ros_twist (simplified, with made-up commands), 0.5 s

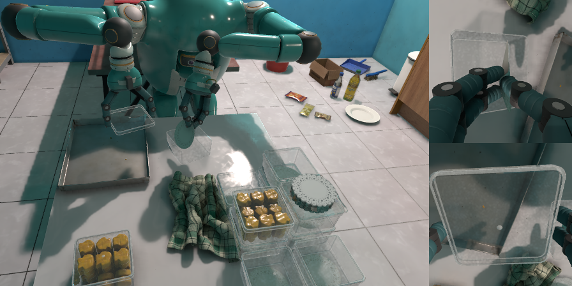R 436 -288 129, 10 2 -100, -24 97 0, 108, tips 0 -64 146, 12 61 147, -12 61 147. L 467 -113 104, 36 -30 -89, 17 -91 37, 0, tips 0 8 147, 12 -4 148, -12 -4 148. Camera 1214 -335 642, -73 30 -62, 32 94 7

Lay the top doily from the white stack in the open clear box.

right_twist: {linear: {x: 0.000, y: 0.000, z: 0.000}, angular: {x: 0.00, y: 0.00, z: 0.00}}
right_gripper: {position: 0.093}
right_thumb: {thumb_x: 0.000, thumb_y: 0.000, thumb_z: 0.000}
right_index: {index_x: 0.000, index_y: 0.000, index_z: 0.000}
right_middle: {middle_x: 0.000, middle_y: 0.000, middle_z: 0.000}
left_twist: {linear: {x: 0.008, y: -0.009, z: -0.057}, angular: {x: 0.00, y: 0.00, z: 0.00}}
left_gripper: {position: 0.000}
left_thumb: {thumb_x: 0.000, thumb_y: 0.000, thumb_z: 0.000}
left_index: {index_x: 0.000, index_y: 0.000, index_z: 0.000}
left_middle: {middle_x: 0.000, middle_y: 0.000, middle_z: 0.000}
